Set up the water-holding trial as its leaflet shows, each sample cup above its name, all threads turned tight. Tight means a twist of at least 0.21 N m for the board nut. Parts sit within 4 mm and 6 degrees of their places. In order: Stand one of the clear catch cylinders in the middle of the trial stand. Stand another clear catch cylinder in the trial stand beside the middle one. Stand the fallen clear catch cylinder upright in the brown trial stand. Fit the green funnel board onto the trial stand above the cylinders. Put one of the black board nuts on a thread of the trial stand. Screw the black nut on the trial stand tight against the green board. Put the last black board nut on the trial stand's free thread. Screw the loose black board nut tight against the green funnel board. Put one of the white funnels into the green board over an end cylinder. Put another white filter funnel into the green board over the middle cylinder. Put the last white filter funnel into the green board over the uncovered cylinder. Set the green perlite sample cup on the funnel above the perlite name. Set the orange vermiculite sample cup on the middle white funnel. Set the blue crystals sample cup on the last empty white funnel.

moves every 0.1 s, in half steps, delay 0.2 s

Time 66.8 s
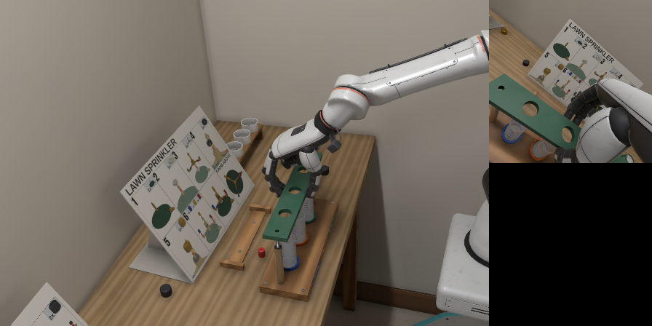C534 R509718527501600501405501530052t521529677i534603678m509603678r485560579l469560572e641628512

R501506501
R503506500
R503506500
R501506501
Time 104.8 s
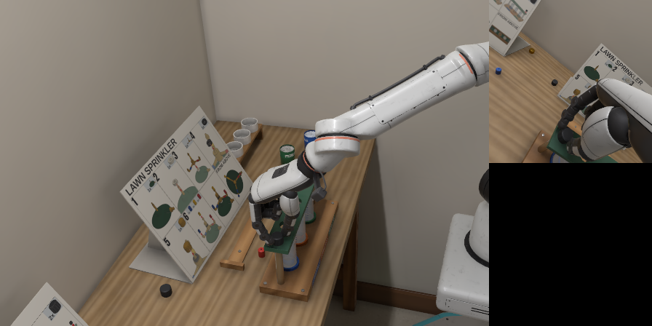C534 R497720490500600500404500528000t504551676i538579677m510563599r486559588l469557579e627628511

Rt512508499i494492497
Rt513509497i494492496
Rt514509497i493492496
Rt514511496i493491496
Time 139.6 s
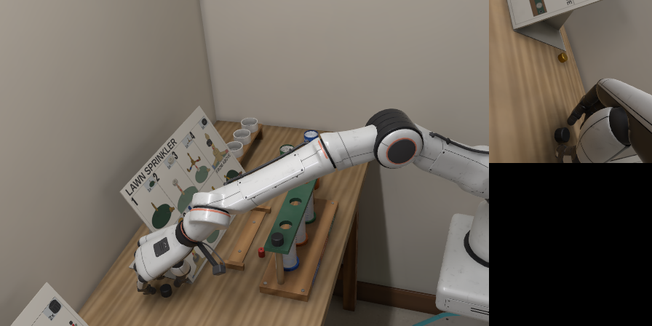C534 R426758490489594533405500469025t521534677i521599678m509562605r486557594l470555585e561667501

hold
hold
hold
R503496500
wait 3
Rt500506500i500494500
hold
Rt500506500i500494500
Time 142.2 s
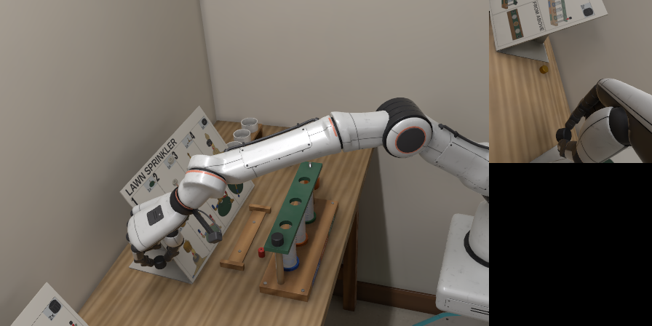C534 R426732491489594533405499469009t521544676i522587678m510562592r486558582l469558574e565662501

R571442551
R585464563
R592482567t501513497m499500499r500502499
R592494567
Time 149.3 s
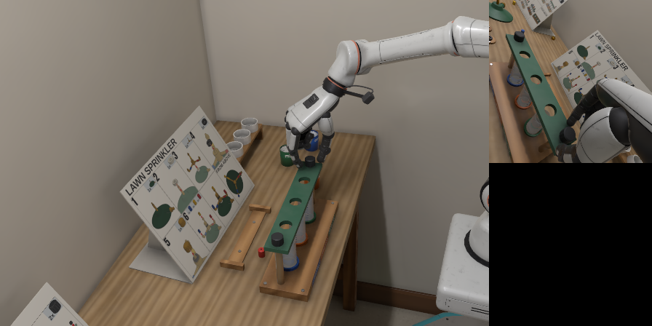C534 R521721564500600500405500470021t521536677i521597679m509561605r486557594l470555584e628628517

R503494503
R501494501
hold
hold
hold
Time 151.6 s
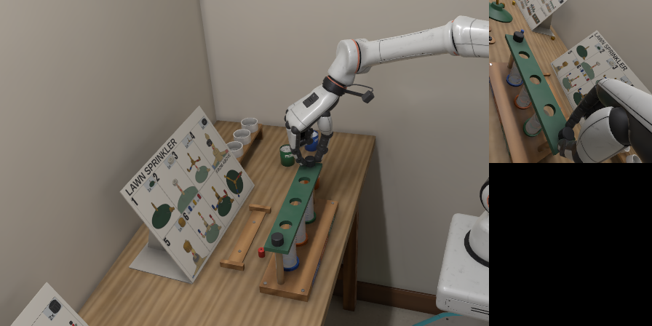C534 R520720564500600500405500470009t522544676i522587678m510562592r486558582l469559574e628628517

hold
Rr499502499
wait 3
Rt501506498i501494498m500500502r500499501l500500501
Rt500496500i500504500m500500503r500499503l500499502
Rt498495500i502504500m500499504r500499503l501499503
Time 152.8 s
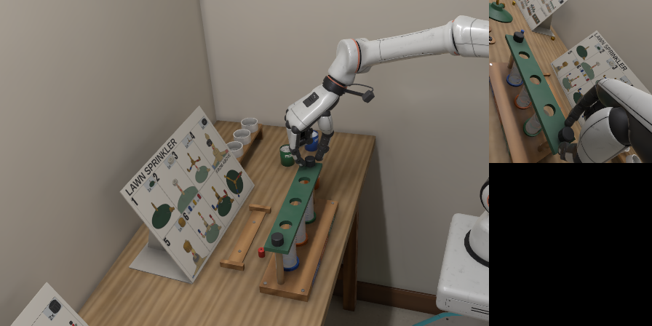C534 R521720564500600500405500470015t516541676i528591678m510563594r486560584l469558576e628628517

Rt499510500i502491499m500500502l501500502
Rt507512499i495488497r500500501
Rt511512498i493487496m500500501r500500501
Rt512508499i495491497m500500501
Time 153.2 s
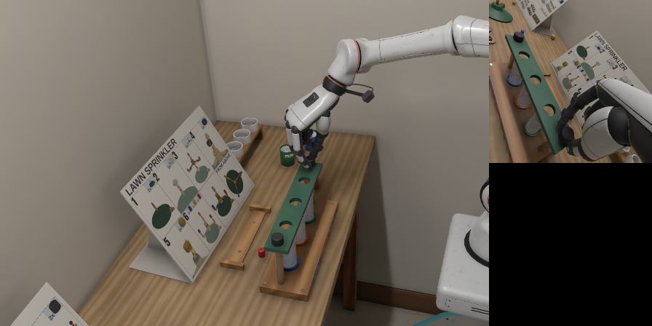C534 R521720564500600500405500470000t503551677i539580678m510564596r486559586l470558578e628628517

Ri495491497r500500501
Rt512507499i494492497m500500501
Rt513508498i493492496l500500501
Rt514509497i493491496
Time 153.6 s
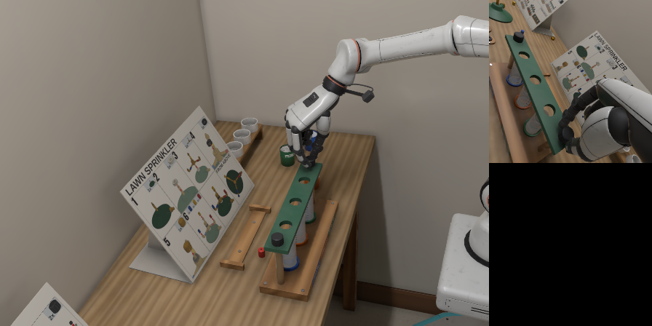C534 R521720564500600500405500470001t506550677i536582678m510564598r486559588l470558579e628628517

Rt514511497i493490496
Rt513512496i494489496
Rt511513496i495488496m500500501
Rt509514496
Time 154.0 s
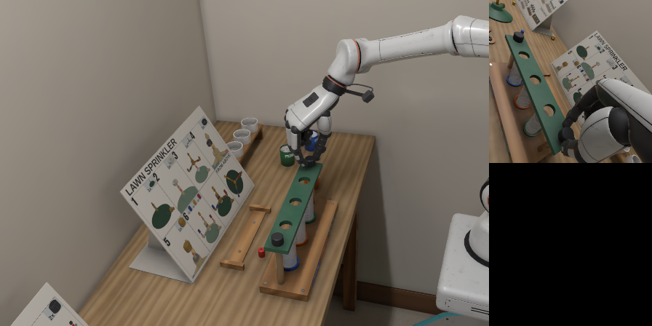C534 R520720564500600500405500470008t515545677i528586679m510564598r486559588l469558579e628628517

Rt503499500i498501500
Rt501496500i500504500
Rt500495499i500505499
Rt495498499i505502499r500500501
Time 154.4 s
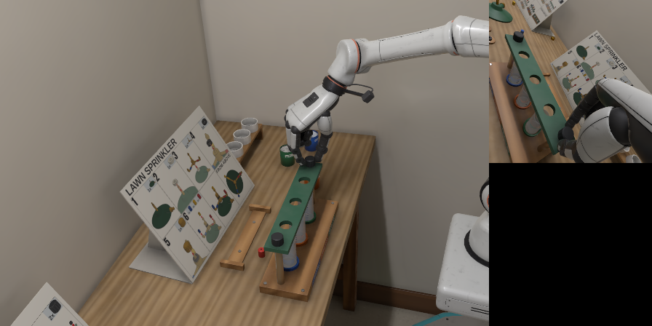C534 R520720564500600500405500470012t521543677i522589679m510564599r486559588l469558579e628628517

Rt487502500i511499500
Rt483507500i515494500
Rt486509500i513492500
Rt495509500i505491500
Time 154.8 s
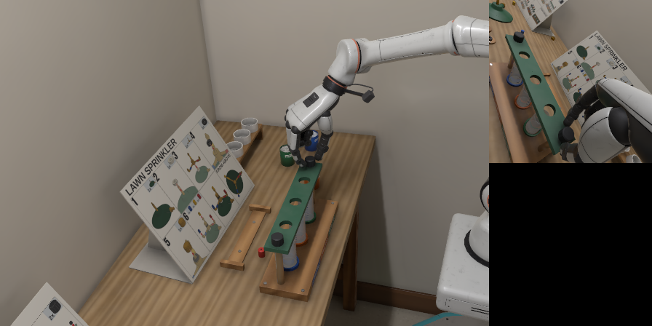C534 R521720564500600500405500470014t512542677i532590678m510564599r486559589l469558579e628628517

Rt505511499i498489498
Rt510513499i493487497
Rt512508499i494491497
hold
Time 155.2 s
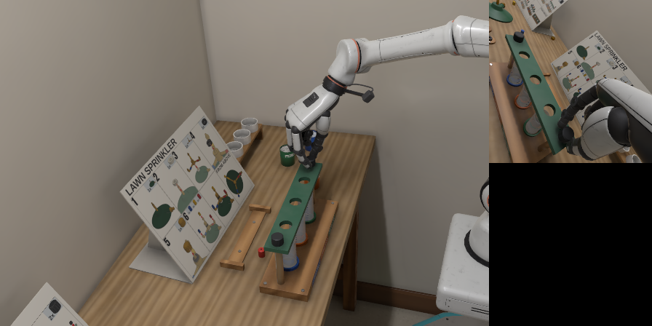C534 R521720564500600500405500470000t504552677i539579678m510564599r486559589l469558580e628628517

Rt512507499i495492497
Rt512508498i494492496
Rt513509497i493492496
Rt513510497i493491496
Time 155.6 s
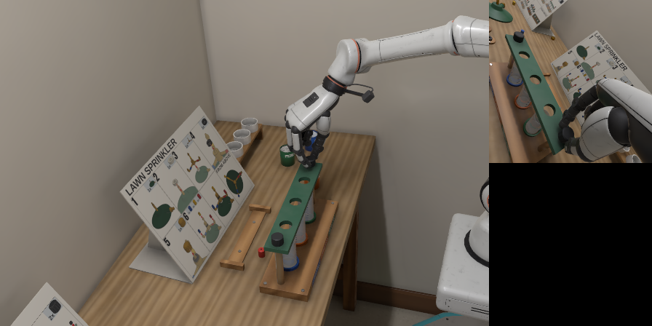C534 R521720564500600500405500470002t508549677i535581678m510564599r486559589l469558580e628628517

Rt513511496i493490496
Rt513513496i495489496
Ri497488496
Rt504500500i497501500
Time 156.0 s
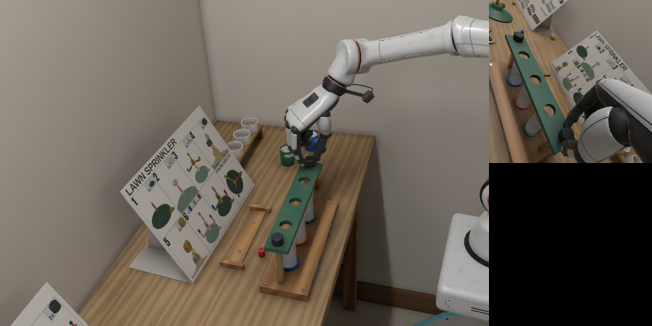C534 R520720564500600500405500470009t518545677i525586678m510564599r486559589l469558580e628628517

Rt502497500i498503500
Rt501495499i499505499
Rt498497499i503503499
Rt490500500i509500500
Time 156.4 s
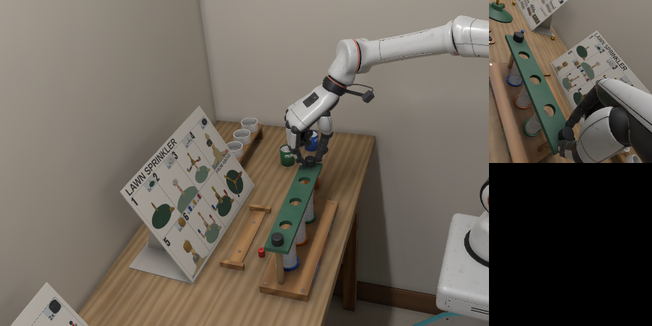C534 R521720564500600500405500470014t521542677i522590678m510564599r486559589l469558580e628628517

Rt485505500i515495500
Rt484509500i514492500
Rt491509500i508492500
Rt501510499i500491499
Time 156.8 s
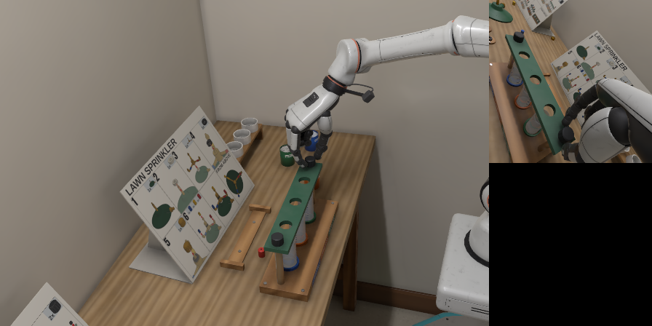C534 R521720564500600500405500470011t508543677i536588678m510564599r486559589l469558580e628628517

Rt509512499i495488497
Rt511512498i494487496
Rt512508499i495491497
Ri495492497
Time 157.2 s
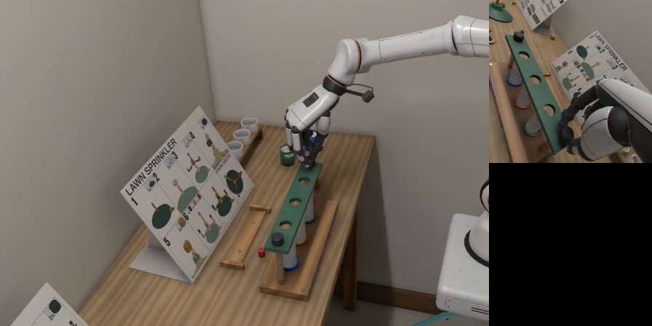C534 R521720564500600500405500470000t505552676i538580678m510564599r486559589l469558580e628628517

Rt513507499i494492497
Rt513508498i493492496
Rt514509497i492491496
Rt514511496i493490495
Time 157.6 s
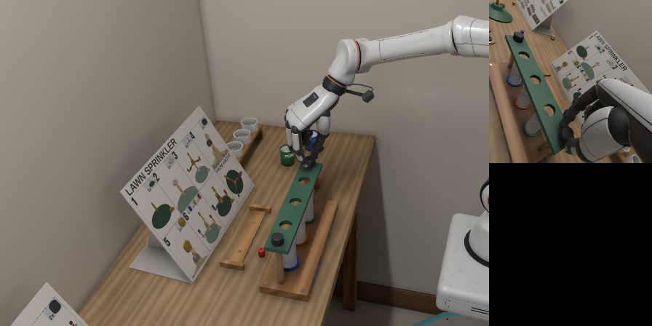C534 R520720564500600500405500470004t509548677i534583678m510564599r486559589l469558580e628628517

Rt514512496i494489496
Rt512514496i495488496
hold
Rt501499500i498501500
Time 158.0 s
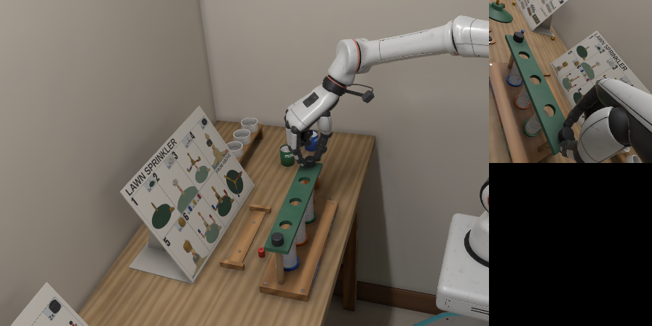C534 R520720564500600500405500470010t520544677i524587678m510564599r486559589l469558580e628628517

Rt500495500i500504500
Rt498496500i501504500
Rt493498499i506502499
Rt486503500i513498500
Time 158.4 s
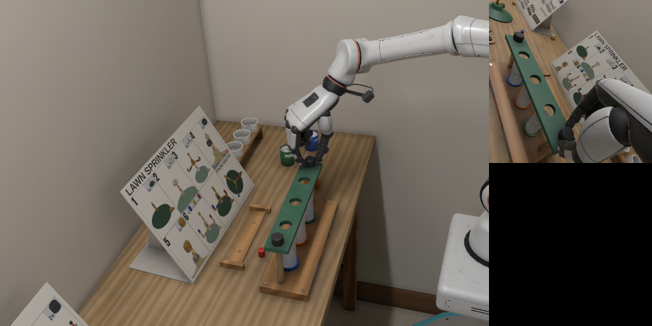C534 R521720564500600500405500470015t521541677i522591678m510564599r486559589l469558580e628628517

Rt484507500i516493500
Rt488509500i511491500
Rt497510499i503491499
Rt505511499i496489498
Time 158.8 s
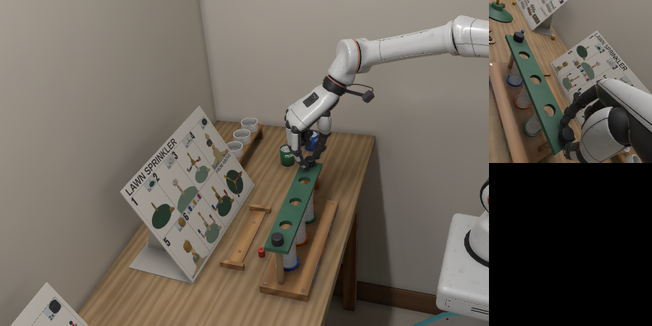C534 R521720564500600500405500470009t505545677i538586678m510564599r486559589l469558580e628628517

Rt510512498i493487496
Rt512508499i495491497
Ri495492497
Rt512508499i495492497
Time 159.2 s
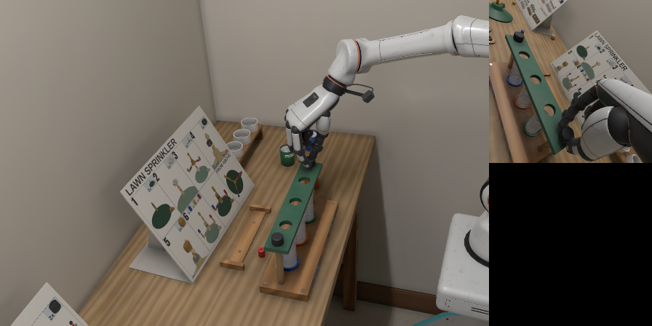C534 R521720564500600500405500470000t505552676i537580678m510564599r486559589l469558580e628628517

Rt513508498i494492496
Rt513509497i493491496
Rt514510497i493491496
Rt513511497i493489496
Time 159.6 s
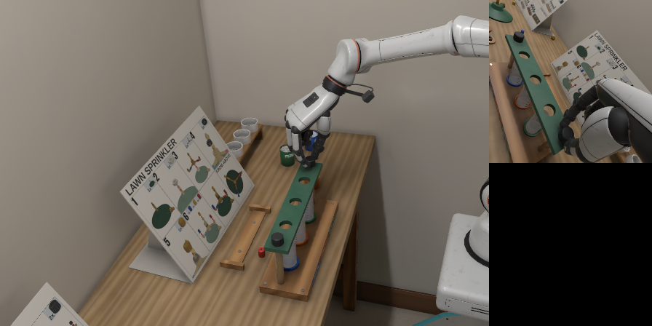C534 R521720564500600500405500470005t510547677i532584678m510564599r486559589l469558580e628628517

Rt513513496i495488496
Ri497487496
Rt504499499i498501499
Rt501497499i499504499
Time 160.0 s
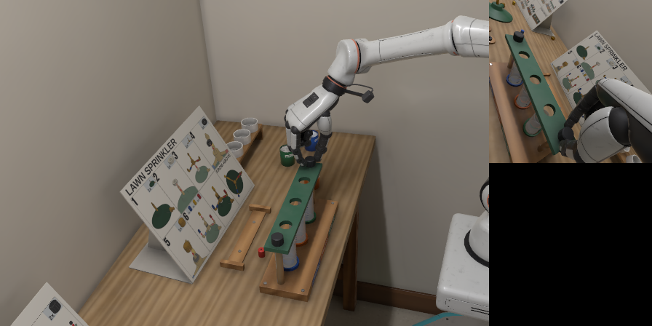C534 R520720564500600500405500470009t520545677i523587678m510564599r486559589l469558580e628628517

Rt501496500i500505500
Rt496497500i503503500
Rt489501500i510499500
Rt484506500i515494500
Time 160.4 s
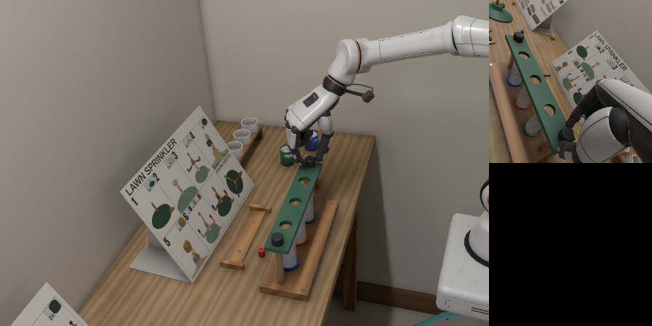C534 R521720564500600500405500470016t521540677i523592678m510564599r486559589l469558580e628628517

Rt485509500i514492500
Rt493509500i507492500
Rt503510499i499490498
Rt509512499i494487497
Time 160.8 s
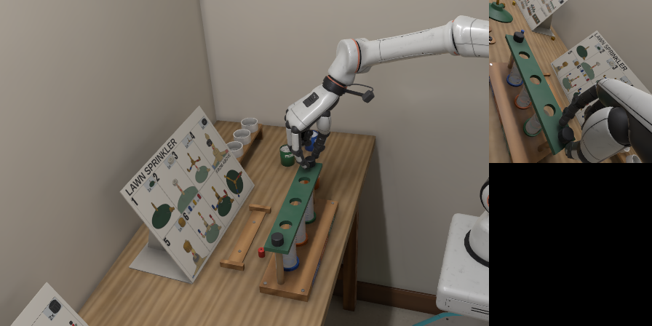C534 R521720564500600500405500470006t503547677i540585678m510564599r486559589l469558580e628628517

Rt510512498i493488496
Rt511508499i494491497
Rt512507499i495492497
Rt513508498i494492496
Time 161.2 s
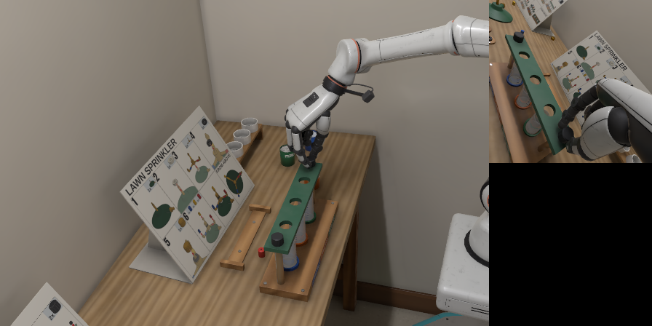C534 R521720564500600500405500470000t505551676i537580678m510564599r486559589l469558580e628628517

Rt514509498i494492496
Rt514510497i493491496
Rt514511497i493490496
Rt513512496i494488496
